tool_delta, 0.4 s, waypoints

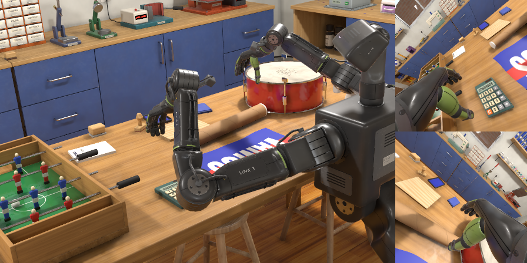R 152 645 2063, -11 99 12, -69 -16 71, 87, tips 15 -4 125, 21 98 125, 4 98 125, -12 98 122, -28 98 106. L -119 633 1490, -2 100 3, 63 3 -78, 85, tips 15 3 124, 21 -97 125, 4 -98 125, -12 -98 122, -28 -98 106. Base. Camera 851, -2 39 92, 100 6 0

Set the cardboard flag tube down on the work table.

R500499538500500500499t500500500i500499500m500499500r500500500l500500500 L608409503505500496501t500501500i500500500m500500500r500500500l500500500 B500500500
